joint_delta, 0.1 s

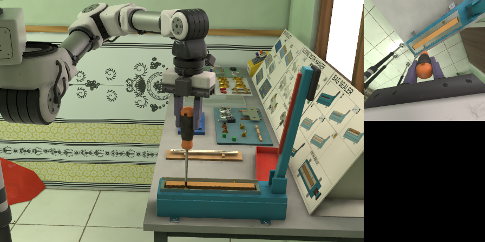R joints -65 106 71 130 66 94 -121, 578 -21 1061, 0 0 -100, 80 -60 0, 31. Torso joints 659. Base. Camera 311 -921 1423, 25 90 -36, 96 -27 1

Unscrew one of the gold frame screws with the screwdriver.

R521452479500522549788490 B500500500
